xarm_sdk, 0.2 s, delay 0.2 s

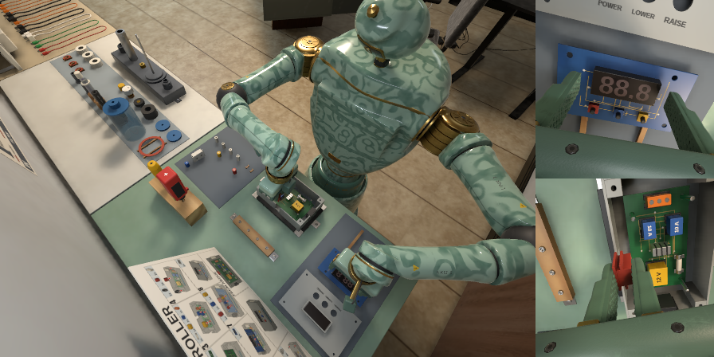R 484 -8 970, -2 -1 -100, -100 -9 2, 15. L 514 285 905, 0 1 -100, 0 -100 -1, 86. Base. Camera 739 198 1616, -36 -35 -86, -70 72 0
right.set_servo_cartesian([484.0, -7.7, 970.1, 179.1, -0.4, -85.1])
right.set_gripper_position(118)
left.set_servo_cartesian([513.8, 285.0, 904.5, -179.7, -0.1, -0.1])
left.set_gripper_position(664)
base.move(0.0, 0.0, 0.0)

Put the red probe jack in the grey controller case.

right.set_servo_cartesian([489.2, 4.7, 956.4, 179.6, 0.0, -90.1])
right.set_gripper_position(2)
left.set_servo_cartesian([513.7, 284.0, 905.1, -179.7, -0.1, -0.1])
base.move(0.1, 0.1, 0.0)
